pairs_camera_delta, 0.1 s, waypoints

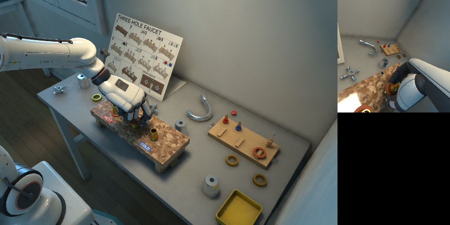R -130 20 915, 1 71 70, 97 17 -19, 39, tips 22 35 177, 34 96 178, 9 95 178, -14 60 79, -31 60 73. Base. Camera 777, -1 -71 -70

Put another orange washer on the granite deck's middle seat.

position x=+0 y=+7 z=+7 rotation rx=+0.0 ry=+0.0 rz=+0.0 grip=-14 thumb thumb_x=+1 thumb_y=+9 thumb_z=-2 index index_x=-1 index_y=-6 index_z=-1 middle middle_x=+0 middle_y=-4 middle_z=-1 ring ring_x=+0 ring_y=+0 ring_z=+0 little little_x=+0 little_y=+0 little_z=+0 | base forward=+0 left=+0 turn_left=+0.0
